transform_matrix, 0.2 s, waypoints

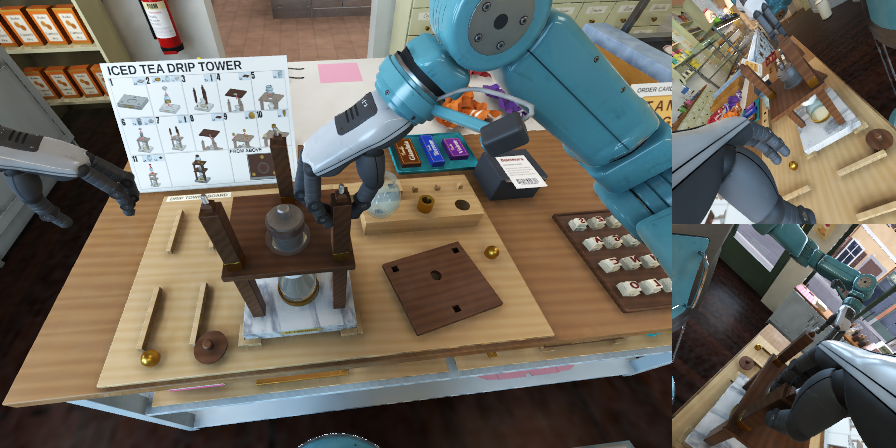R 390 -34 1054, -1 1 -100, 1 100 1, 16, tips 14 30 124, 24 61 126, 6 62 125. L 469 304 1003, 0 0 -100, -26 96 0, 66, tips 15 -6 124, 24 -87 125, 6 -87 125. Base. Camera 159 -7 1318, 63 -6 -78, -10 -100 0
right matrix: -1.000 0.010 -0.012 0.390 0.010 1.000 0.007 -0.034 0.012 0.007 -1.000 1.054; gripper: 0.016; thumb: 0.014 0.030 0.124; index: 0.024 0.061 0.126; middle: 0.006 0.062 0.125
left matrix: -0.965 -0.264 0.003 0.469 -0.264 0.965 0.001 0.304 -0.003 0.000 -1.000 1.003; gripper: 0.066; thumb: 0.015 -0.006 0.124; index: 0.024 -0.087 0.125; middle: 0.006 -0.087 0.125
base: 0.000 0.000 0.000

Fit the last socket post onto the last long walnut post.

right matrix: -1.000 0.009 -0.014 0.390 0.009 1.000 0.007 -0.034 0.014 0.007 -1.000 1.054; gripper: 0.001; thumb: 0.016 0.044 0.120; index: 0.022 0.053 0.124; middle: 0.006 0.056 0.123
left matrix: -0.965 -0.264 0.003 0.469 -0.264 0.965 0.001 0.304 -0.003 0.001 -1.000 1.003; thumb: 0.015 -0.005 0.124
